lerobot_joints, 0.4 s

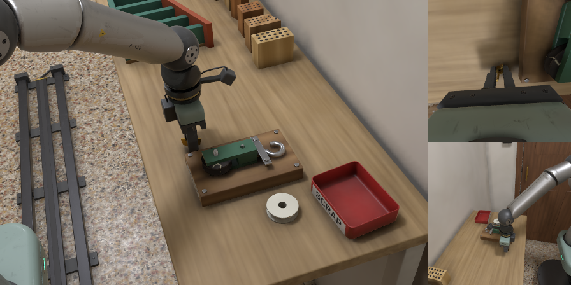R joints -14 24 14 104 -7 53 32, 485 214 856, 0 0 -100, 0 -100 0, 15. Torso joints 384. Camera 360 -542 1552, 16 72 -68, 95 -29 -8
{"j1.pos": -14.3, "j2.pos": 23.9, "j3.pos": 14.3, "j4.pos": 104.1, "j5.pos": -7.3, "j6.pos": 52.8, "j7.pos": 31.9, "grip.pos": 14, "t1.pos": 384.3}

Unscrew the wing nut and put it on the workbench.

{"j1.pos": -14.3, "j2.pos": 23.9, "j3.pos": 14.3, "j4.pos": 104.1, "j5.pos": -7.3, "j6.pos": 52.8, "j7.pos": 31.9, "grip.pos": 28, "t1.pos": 384.3}
